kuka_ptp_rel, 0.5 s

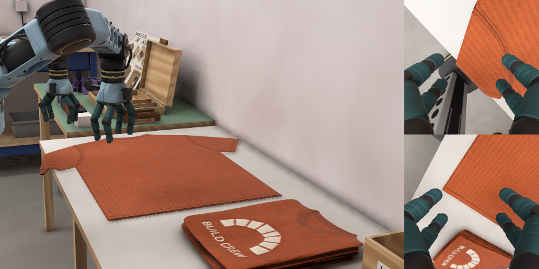R joints 137 45 -127 123 116 -73 26, 381 -158 199, 0 1 -100, 79 62 0, 68, tips 19 -43 131, 19 41 131, -19 41 131, -19 -41 131. L joints -49 84 47 137 -94 92 4, 321 328 121, 0 0 -100, 79 -62 0, 69, tips 19 44 131, 19 -41 131, -19 -41 131, -19 41 131. Torso joints 665. Base. Camera 44 -1505 599, 38 88 -28, 92 -39 3

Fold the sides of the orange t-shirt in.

R: PTP_REL {A1 -14.68, A2 11.30, A3 2.48, A4 3.45, A5 -16.87, A6 -1.06, A7 17.89}
R: GRIP(51.7)
R: SET_thumb({thumb_x 0.0, thumb_y 4.1, thumb_z -0.2})
R: SET_index({index_x 0.0, index_y 2.1, index_z -0.5})
R: SET_middle({middle_x 0.0, middle_y 2.1, middle_z -0.5})
R: SET_ring({ring_x 0.0, ring_y -2.1, ring_z -0.5})
L: PTP_REL {A1 -2.39, A2 4.37, A3 -6.09, A4 2.17, A5 -4.61, A6 -7.09, A7 22.73}
L: GRIP(49.7)
L: SET_thumb({thumb_x 0.0, thumb_y -7.9, thumb_z 0.4})
L: SET_index({index_x 0.0, index_y 11.3, index_z 0.3})
L: SET_middle({middle_x 0.0, middle_y 11.3, middle_z 0.3})
L: SET_ring({ring_x 0.0, ring_y -10.5, ring_z 0.5})
